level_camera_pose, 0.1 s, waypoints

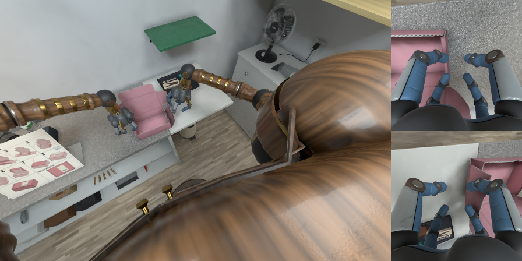R -130 734 579, -32 94 -9, -90 -28 33, 69, tips 0 -45 179, 45 0 179, 0 44 179, -45 0 179. L -446 753 427, -9 100 2, -32 -1 -95, 56, tips 0 37 179, 38 0 179, 0 -38 179, -37 0 178. Base. Camera 849, 0 88 47, 100 0 0
R467683395468594491410472533069t500500500i500500500m500500500r500500500 L388688357491600502468499405056t500500500i500500500m500500500r500500500 B500500500

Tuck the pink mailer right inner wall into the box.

R455684389463592489411468532069i501500500 L389691357489599502466498406056i523498507
